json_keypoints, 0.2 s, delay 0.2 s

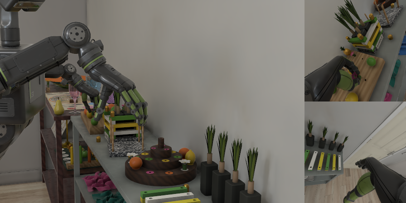R 431 -452 319, 0 0 -100, 98 -22 0, 96, tips 15 -12 123, 21 106 124, 4 106 125, -13 107 122, -28 104 102. L 193 651 97, 10 10 -99, -97 23 -8, 9, tips 16 -34 124, 23 -56 124, 6 -61 125, -10 -40 62, -21 -40 55. Base. Camera 532 -1556 580, -2 98 -19, 100 2 1
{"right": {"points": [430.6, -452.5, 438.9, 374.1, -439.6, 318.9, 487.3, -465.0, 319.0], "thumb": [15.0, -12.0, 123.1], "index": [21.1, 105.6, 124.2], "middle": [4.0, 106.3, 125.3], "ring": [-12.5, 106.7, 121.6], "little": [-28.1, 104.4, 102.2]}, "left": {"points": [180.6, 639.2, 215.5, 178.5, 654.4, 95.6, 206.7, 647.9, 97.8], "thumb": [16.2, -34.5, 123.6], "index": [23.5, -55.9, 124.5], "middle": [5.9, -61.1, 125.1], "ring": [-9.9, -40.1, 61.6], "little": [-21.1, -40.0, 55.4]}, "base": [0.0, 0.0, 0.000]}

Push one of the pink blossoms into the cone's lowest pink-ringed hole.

{"right": {"points": [430.8, -452.5, 438.9, 374.2, -439.5, 318.9, 487.4, -464.9, 318.9]}, "left": {"points": [190.2, 590.0, 286.0, 192.4, 604.1, 166.4, 211.8, 599.5, 168.0], "thumb": [16.6, -47.2, 119.5], "index": [22.5, -50.7, 122.7], "middle": [5.8, -52.7, 121.3], "ring": [-9.9, -41.2, 57.3], "little": [-21.1, -40.1, 53.0]}, "base": [-0.1, 0.1, 0.000]}
